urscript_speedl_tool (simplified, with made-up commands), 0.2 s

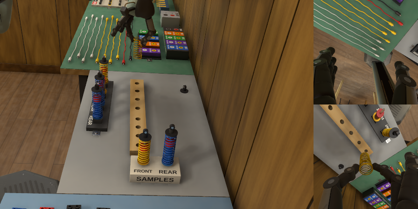R -28 427 1034, -3 100 3, -87 -4 50, 25, tips 0 -22 145, 23 87 141, 0 21 147, -23 87 140. L -270 372 1359, 0 100 0, 47 0 -88, 126, tips 0 76 145, 23 -74 147, 0 -74 147, -23 -74 147. Base. Camera 1451, 5 55 83, 100 -8 0

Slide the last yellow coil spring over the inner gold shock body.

right: speedl(in_tool([0.226, 0.118, -0.034, 0.00, 0.00, 0.00]), a=5)
right: rq_move(233)
right: set_thumb([0.000, 0.000, 0.000])
right: set_index([0.000, 0.000, 0.000])
right: set_middle([0.000, 0.000, 0.000])
right: set_ring([0.000, 0.000, 0.000])
left: speedl(in_tool([-0.001, 0.002, -0.001, 0.00, 0.00, 0.00]), a=5)
left: rq_move(0)
left: set_thumb([0.000, 0.000, 0.000])
left: set_index([0.000, 0.000, 0.000])
left: set_middle([0.000, 0.000, 0.000])
left: set_ring([0.000, 0.000, 0.000])
set_base([0.000, 0.000, 0.00])
